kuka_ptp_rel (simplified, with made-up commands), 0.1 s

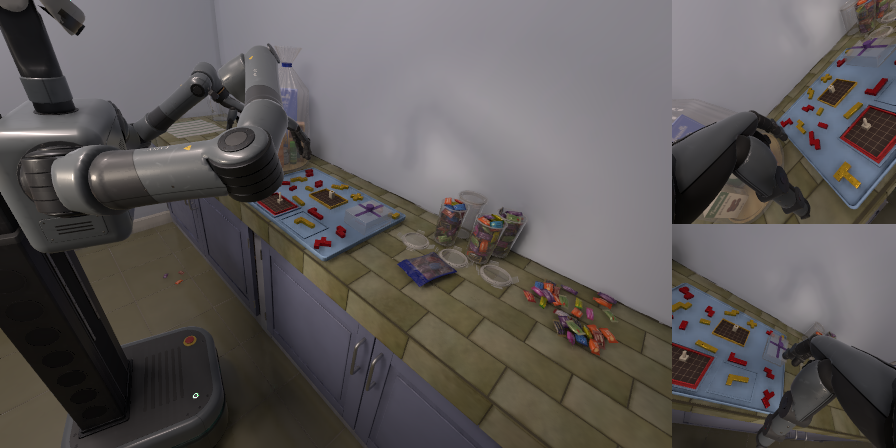R joints 89 52 -55 106 -111 95 -111, 505 -7 1042, 0 0 -100, 100 0 0, 96, tips 17 -13 122, 29 106 124, 6 107 125, -18 107 121. L joints 2 61 23 133 60 -96 31, 471 389 984, 0 0 -100, -100 -6 0, 60, tips 17 7 124, 28 -94 125, 6 -44 75, -13 -40 67. Torso joints 546. Base. Camera 257 -792 1345, 41 74 -54, 90 -44 8

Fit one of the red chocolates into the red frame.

L: PTP_REL {A1 2.23, A2 1.15, A3 -6.29, A4 -1.61, A5 -5.05, A6 -0.18, A7 7.87}
L: GRIP(45.6)
L: SET_thumb({thumb_x 0.0, thumb_y -3.3, thumb_z -0.7})
L: SET_index({index_x -0.8, index_y 5.0, index_z -5.4})
